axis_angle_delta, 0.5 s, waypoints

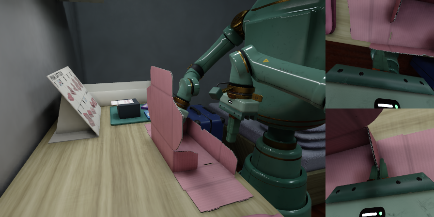R 470 -115 18, 47 3 -88, 4 -100 -1, 2. L 355 157 107, 9 -1 -100, -4 -100 0, 0. Base. Camera 672 586 355, -25 -92 -30, -97 26 -1

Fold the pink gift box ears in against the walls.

right position: 0.2 -0.1 -0.6; rotation: 0.18 -0.45 -0.87 0.6; gripper: 0.0
left position: 0.2 1.5 -4.9; rotation: 0.08 0.96 -0.27 5.5; gripper: 0.0
